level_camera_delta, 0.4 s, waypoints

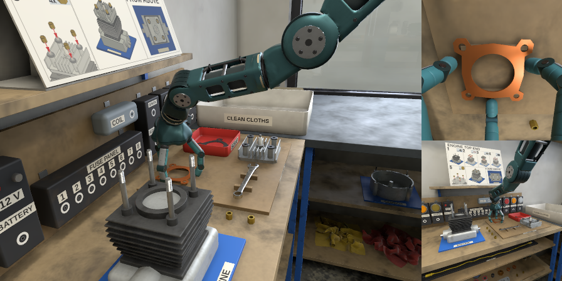R -106 367 696, -1 100 0, 63 1 -77, 87, tips 0 -60 153, 49 28 152, -34 19 152. Base. Camera 1231, -1 37 93, 100 4 0

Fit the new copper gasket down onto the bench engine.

R504506501501500499461t500520499i477486497m519489493 B500500500
